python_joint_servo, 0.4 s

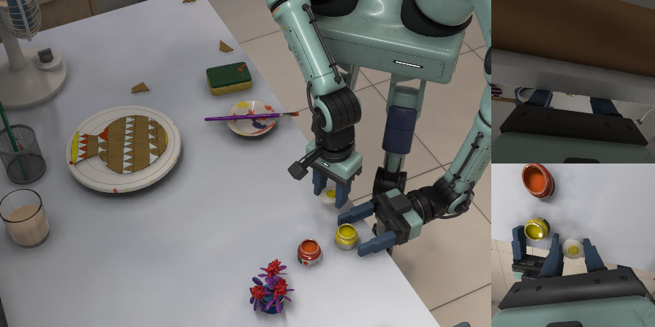R joints -13 59 16 77 -42 56 -112, 459 30 810, 0 0 -100, -35 -94 0, 40. L joints 19 71 -3 93 -66 -76 -2, 506 92 766, 71 -70 0, 70 71 0, 66. Torso joints 328. Camera 1338 224 1910, -61 -26 -75, -35 94 -3
right.servo_j([-0.225, 1.034, 0.275, 1.335, -0.737, 0.979, -1.948])
right.gripper.move(0.040)
left.servo_j([0.325, 1.246, -0.057, 1.625, -1.159, -1.324, -0.041])
left.gripper.move(0.066)
torso.move(0.328)

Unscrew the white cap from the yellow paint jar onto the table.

right.servo_j([-0.199, 1.075, 0.239, 1.401, -0.776, 0.875, -1.916])
right.gripper.move(0.030)
left.servo_j([0.393, 1.121, -0.107, 1.805, -1.238, -1.405, -0.073])
